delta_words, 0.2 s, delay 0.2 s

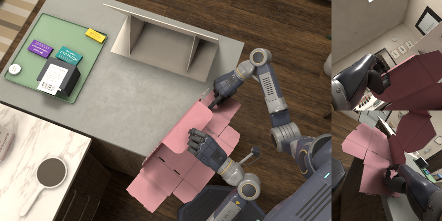R 223 1216 483, -17 98 -11, -84 -20 -50, 0, tips 33 78 94, 29 112 120, 6 40 64, -10 37 58, -22 37 54. L 83 1005 277, -65 53 54, 41 85 -34, 0, tips 18 -40 107, 19 -58 106, 6 -45 63, -10 -43 56, -22 -42 51. Base. Camera 2096, 0 94 34, 100 0 0

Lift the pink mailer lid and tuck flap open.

R right 2 down 14 away 1 tipaway 2 tipright 3i496466506m500500500r500500500l500500500 L right 20 down 12 near 12 tipaway 2 tipleft 3t503486489i502511496m500501501r500500500l501501501 B500500500
